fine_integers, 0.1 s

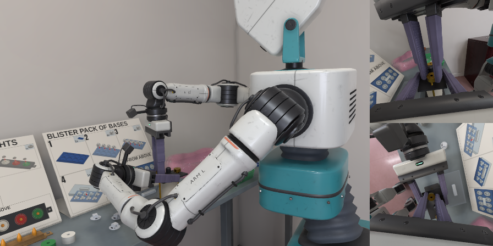R 482 51 139, 0 0 -100, 82 -58 0, 24. L 479 13 107, -16 -95 -26, -99 17 0, 72. Base. Camera -132 840 439, 54 -83 -15, -84 -54 -4
48243,5081,13912,-27903,-14409,-43,2380,47895,1312,10699,12585,-14949,9635,7159,0,0,0

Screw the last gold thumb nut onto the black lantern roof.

48244,5082,13213,-27913,-14402,-28,981,47898,1329,10714,12543,-14908,9680,6164,-25,0,5
